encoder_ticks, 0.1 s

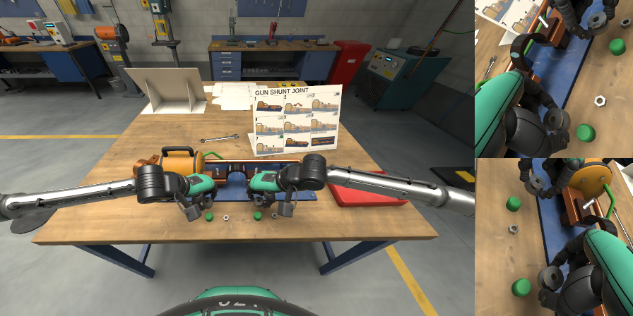R joints 64 59 -84 127 59 -49 15, 367 -69 63, -2 -1 -100, 54 84 -1, 16, tips 15 25 124, 15 68 125, 7 45 62, -10 43 56, -22 42 51. L joints 67 64 -89 133 43 -52 42, 363 96 64, -1 0 -100, -78 63 0, 17, tips 15 -25 124, 15 -68 125, 6 -45 63, -10 -42 56, -22 -41 51. Torso joints 333. Base. Head 0 42. Camera 103 0 521, 71 0 -70, 0 -100 0
2781,2716,1093,3489,2724,1493,2217,16,15,25,124,15,68,125,7,45,62,-10,43,56,-22,42,51,2807,2777,1038,3566,2539,1458,2522,17,15,-25,124,15,-68,125,6,-45,63,-10,-42,56,-22,-41,51,333,0,0,2048,2049,2526

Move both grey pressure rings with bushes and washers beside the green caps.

2720,2714,1110,3535,2546,1441,2433,1,16,38,121,17,56,122,7,45,62,-10,43,56,-22,42,52,2798,2796,1019,3560,2562,1517,2443,1,16,-36,121,17,-56,122,6,-45,62,-10,-43,56,-21,-41,51,334,0,0,2048,2049,2526
